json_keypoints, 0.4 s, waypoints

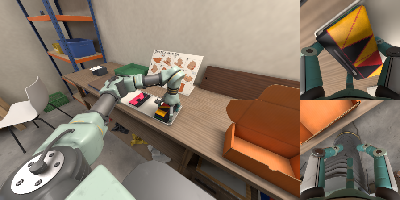R 344 -249 141, -1 -1 -100, -87 -49 1, 40, tips 0 -28 146, 24 14 146, -24 14 146. L 524 205 19, 0 0 -100, -3 100 0, 105, tips 0 67 147, 50 -30 147, -49 -30 147. Base. Head 35 37. Camera 97 49 452, 65 45 -61, 57 -82 0
{"right": {"points": [345.1, -248.1, 260.6, 370.3, -234.1, 140.3, 318.2, -263.7, 140.9], "thumb": [0.0, -27.9, 146.1], "index": [24.1, 13.9, 146.4], "middle": [-24.2, 14.2, 146.3]}, "left": {"points": [523.9, 205.3, 139.1, 521.8, 267.5, 19.0, 525.6, 142.6, 19.2], "thumb": [0.0, 66.6, 146.5], "index": [49.5, -29.7, 147.2], "middle": [-48.8, -29.6, 146.9]}, "base": [0.0, 0.0, 0.000], "head": [0.606, 0.650]}

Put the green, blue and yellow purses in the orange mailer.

{"right": {"points": [345.0, -248.1, 260.7, 370.3, -234.1, 140.4, 318.2, -263.7, 140.9], "thumb": [0.0, -27.7, 146.1], "index": [23.9, 13.6, 146.3], "middle": [-24.7, 14.5, 147.1]}, "left": {"points": [517.8, 202.8, 192.4, 516.4, 258.0, 72.5, 519.6, 147.7, 72.4], "thumb": [0.0, 53.9, 147.6], "index": [45.5, -19.4, 147.1], "middle": [-43.8, -18.4, 146.9]}, "base": [0.0, 0.1, 0.000], "head": [0.604, 0.650]}
